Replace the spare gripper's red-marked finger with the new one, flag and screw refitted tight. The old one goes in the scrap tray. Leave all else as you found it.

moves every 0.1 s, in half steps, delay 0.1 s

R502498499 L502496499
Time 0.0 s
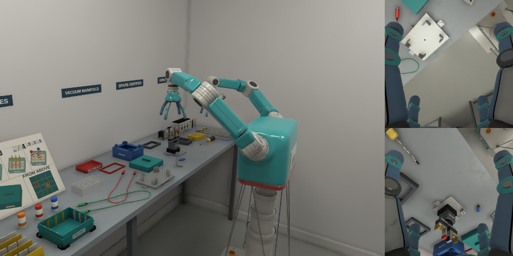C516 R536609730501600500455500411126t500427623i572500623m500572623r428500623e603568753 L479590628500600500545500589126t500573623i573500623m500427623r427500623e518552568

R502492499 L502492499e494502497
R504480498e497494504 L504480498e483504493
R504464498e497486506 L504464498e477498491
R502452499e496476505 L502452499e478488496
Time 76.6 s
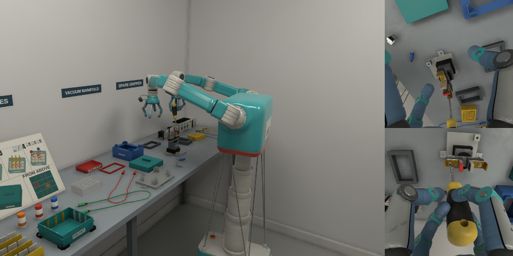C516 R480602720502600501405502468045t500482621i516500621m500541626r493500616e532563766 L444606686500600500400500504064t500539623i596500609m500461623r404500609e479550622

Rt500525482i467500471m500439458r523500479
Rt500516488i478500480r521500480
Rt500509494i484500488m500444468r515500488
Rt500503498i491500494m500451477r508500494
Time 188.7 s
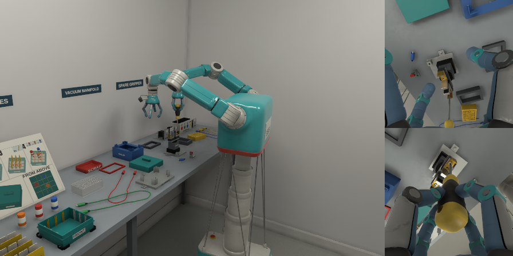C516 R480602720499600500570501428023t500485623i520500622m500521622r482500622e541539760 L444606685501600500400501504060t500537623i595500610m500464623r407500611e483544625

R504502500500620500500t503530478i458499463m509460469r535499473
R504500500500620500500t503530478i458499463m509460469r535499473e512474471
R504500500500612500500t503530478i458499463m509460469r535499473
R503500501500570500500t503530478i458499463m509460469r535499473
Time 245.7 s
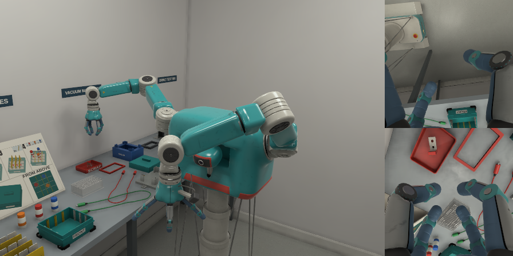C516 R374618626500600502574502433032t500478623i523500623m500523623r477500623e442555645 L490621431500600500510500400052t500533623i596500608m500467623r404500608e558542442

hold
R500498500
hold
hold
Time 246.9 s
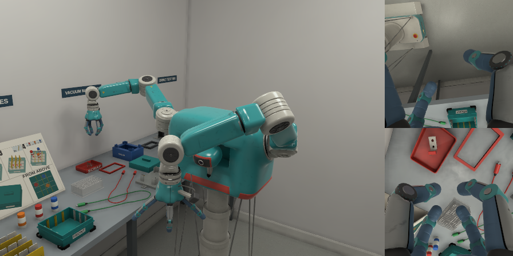C516 R374618625500600502574502433032t500478623i523500623m500523623r477500623e442555645 L490621431500600500510500400052t500533623i596500608m500467623r404500608e558542442

hold
hold
hold
hold
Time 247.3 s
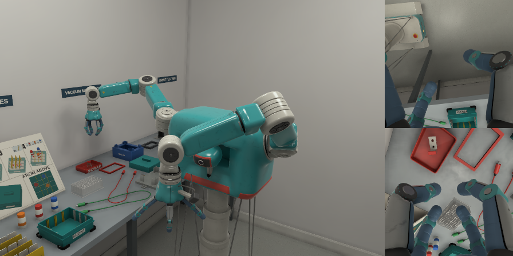C516 R374618625500600502574502433032t500478623i523500623m500523623r477500623e442555645 L490621431500600500510500400052t500533623i596500608m500467623r404500608e558542442

hold
hold
hold
hold
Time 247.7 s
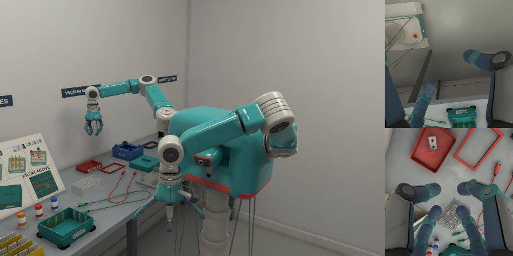C516 R374618625500600502574502433032t500478623i523500623m500523623r477500623e442555645 L490621431500600500510500400052t500533623i596500608m500467623r404500608e558542442

done
